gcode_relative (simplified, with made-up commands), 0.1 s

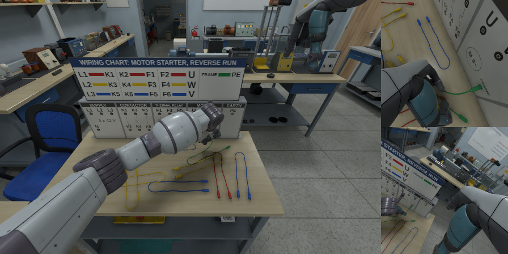R 653 -312 1391, 0 0 -100, 100 0 0, 83, tips 21 -14 152, 22 125 154, 8 54 93. L 830 -122 913, 35 -59 -73, -5 -79 61, 13, tips 23 -33 134, 26 -80 135, 9 -54 87. Base. Head 0 38. Camera 161 1 1519, 79 0 -62, 0 -100 0

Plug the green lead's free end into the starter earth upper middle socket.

T1 G91 G1 X0.0 Y0.0 Z0.0 A0.0 B0.0 C0.0 S83.2
T2 G91 G1 X-13.2 Y-5.5 Z2.6 A4.0 B-0.4 C-5.5 S12.8
T2 M100 (thumb) 0.8 -2.2 0.5
